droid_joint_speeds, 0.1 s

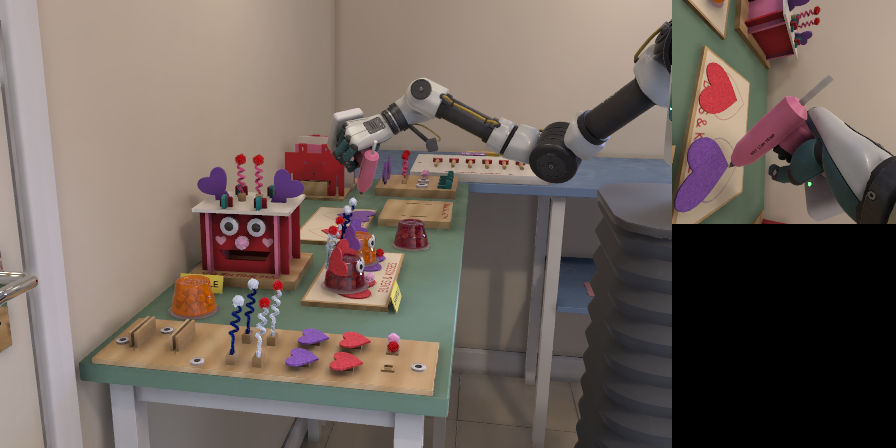R joints 36 34 79 56 -61 -76, 653 -433 129, 60 -26 -75, 55 82 15, 4, tips 15 16 125, 20 33 102, 5 36 103, -8 23 73, -18 33 97. Torso joints 360. Base. Camera 345 1119 434, 20 -94 -27, -98 -20 0

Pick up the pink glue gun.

[0.08, -0.16, -0.44, 0.63, 0.50, 0.46, 0.98, 0.000, 0.000, 0.000, 0.000, 0.000, 0.000, 0.000, 0.000, 0.000, 0.000, 0.000, 0.000, 0.000, 0.000, 0.000, 0.000, 0.000, 0.000, 0.00]
